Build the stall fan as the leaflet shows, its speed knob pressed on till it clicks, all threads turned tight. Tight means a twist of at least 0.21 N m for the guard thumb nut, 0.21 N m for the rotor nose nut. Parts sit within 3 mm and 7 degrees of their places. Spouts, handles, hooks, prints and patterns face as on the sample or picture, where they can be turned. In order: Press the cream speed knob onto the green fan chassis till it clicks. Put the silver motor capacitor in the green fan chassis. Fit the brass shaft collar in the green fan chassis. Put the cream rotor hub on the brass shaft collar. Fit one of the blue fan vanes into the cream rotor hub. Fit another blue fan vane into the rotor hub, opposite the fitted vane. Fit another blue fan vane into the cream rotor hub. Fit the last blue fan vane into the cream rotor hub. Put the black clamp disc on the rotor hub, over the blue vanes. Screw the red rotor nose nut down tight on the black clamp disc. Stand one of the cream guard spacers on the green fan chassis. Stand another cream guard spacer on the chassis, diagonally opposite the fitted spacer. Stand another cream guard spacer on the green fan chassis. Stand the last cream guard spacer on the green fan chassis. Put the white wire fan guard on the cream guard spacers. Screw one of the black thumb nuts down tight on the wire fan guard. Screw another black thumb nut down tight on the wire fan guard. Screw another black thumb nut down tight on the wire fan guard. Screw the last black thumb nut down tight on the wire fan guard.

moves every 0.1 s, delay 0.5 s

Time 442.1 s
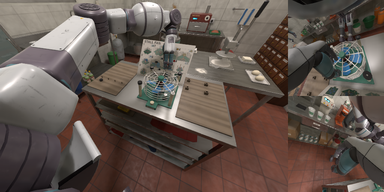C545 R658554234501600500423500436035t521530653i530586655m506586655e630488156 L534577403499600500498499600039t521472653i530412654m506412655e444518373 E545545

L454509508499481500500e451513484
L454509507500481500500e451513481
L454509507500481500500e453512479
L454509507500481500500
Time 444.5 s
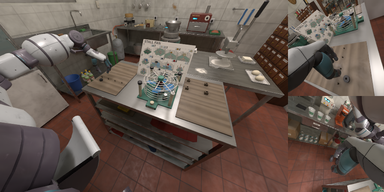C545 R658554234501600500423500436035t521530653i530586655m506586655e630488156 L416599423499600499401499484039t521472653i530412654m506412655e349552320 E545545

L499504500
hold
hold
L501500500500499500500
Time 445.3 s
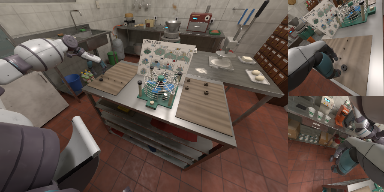C545 R658554234501600500423500436035t521530653i530586655m506586655e630488156 L407604425498600500406498467039t521472653i530412654m506412655e346554314 E545545

L501506495
L502513490
L501518489
L501519491501500500500
L501518494e498507494
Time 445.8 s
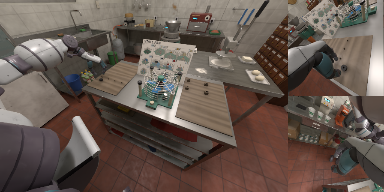C545 R658554234501600500423500436035t521530653i530586655m506586655e630488156 L407604425498600500406498466039t521472653i530412654m506412655e346554314 E545545

L501515497
L501510500
L500507501t500497500i500501500m500502500
L500504500t500496500i500504500m500504500
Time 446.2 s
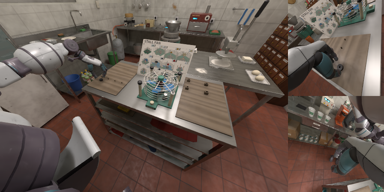C545 R658554234501600500423500436035t521530653i530586655m506586655e630488156 L407609422498600500406498466039t521472653i530412654m506412655e344555312 E545545

L500502500t500495499i500502500m500502499
L500501500t500498500m500501500
Lt500497500i500502500m500503500
Lt500496500i500504500m500504500
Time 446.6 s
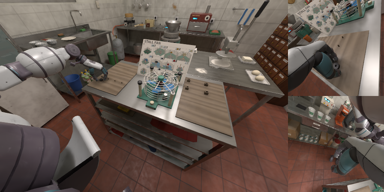C545 R658554234501600500423500436035t521530653i530586655m506586655e630488156 L408615420498600501406498466039t521472653i530412654m506412655e344557310 E545545

Lt500495500i500504500m500505500
Lt500495500i500505500m500505500
Lt500495500i500505500m500505500
Lt500494500i500505500m500505500
Lt500499499i500505500m500499500
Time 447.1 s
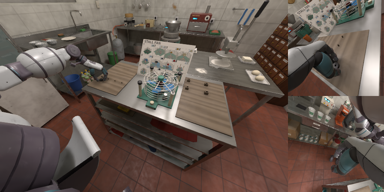C545 R658554234501600500423500436035t521530653i530586655m506586655e630488157 L408616421498600501406498466032t521468653i530415654m506416655e344557310 E545545

Lt500494498i500502499m500502499
Lt501488497i499504498m500504498
Lt502483496i499507498m500506498
Li500508498
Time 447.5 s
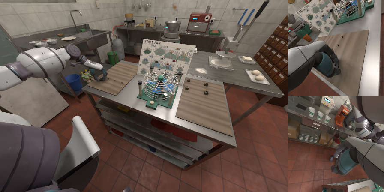C545 R658554234501600500423500436035t521530653i530586655m506586655e630488157 L408616421498600500406498466023t521465654i530421655m506421655e344557310 E545545

Lt501485496
hold
hold
L500490500500498500500t501490497i499505498m500505498
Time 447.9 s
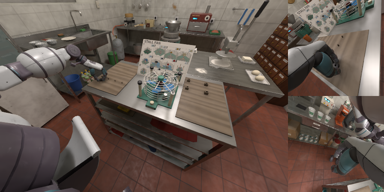C545 R658554234501600500423500436035t521530653i530586655m506586655e630488156 L408616421498600500406498466021t521464653i530423654m506422655e344557310 E545545

L502478499500495500500
L509466495500490500500e495497491
L518462490500486500500e494497489
L531467484500484500500t500489497i500506498e494496489
